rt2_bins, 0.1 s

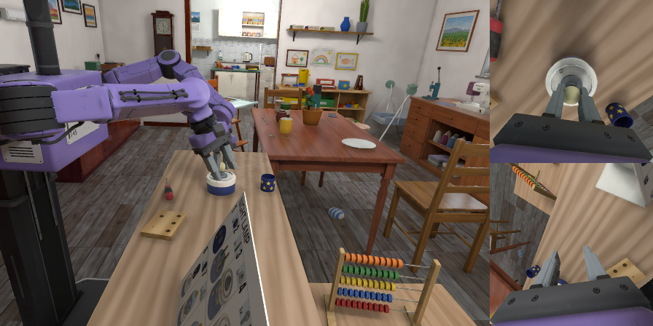R 587 -170 1004, 38 6 -92, -68 -65 -33, 46. L 552 156 878, -1 1 -100, 81 59 0, 29. Base. Camera 643 -925 1328, 0 93 -37, 100 2 5

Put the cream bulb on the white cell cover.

0 128 128 128 128 128 128 131 128 128 127 128 126 126 255 128 128 128
